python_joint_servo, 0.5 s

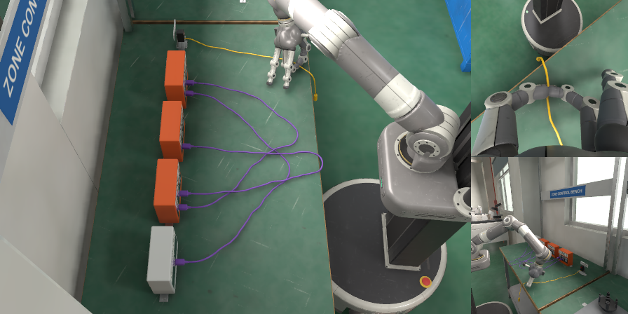R joints 22 57 -43 79 -1 101 -153, 412 -396 859, -31 31 -90, 61 79 7, 0, tips 0 -12 156, 30 104 172, 0 4 159, -30 120 161. Torso joints 704. Camera 547 765 2192, 4 -50 -87, -100 -8 1
arm.servo_j([0.380, 0.988, -0.752, 1.386, -0.025, 1.758, -2.678])
arm.gripper.move(0.000)
arm.move_thumb(0.000, -0.012, 0.156)
arm.move_index(0.030, 0.104, 0.172)
arm.move_middle(0.000, 0.004, 0.159)
arm.move_ring(-0.030, 0.120, 0.161)
torso.move(0.704)

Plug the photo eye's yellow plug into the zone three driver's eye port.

arm.servo_j([0.381, 0.916, -0.782, 1.296, -0.185, 1.947, -2.721])
arm.move_thumb(0.000, -0.002, 0.151)
arm.move_index(0.030, 0.094, 0.177)
arm.move_middle(0.000, -0.014, 0.147)
arm.move_ring(-0.030, 0.103, 0.173)
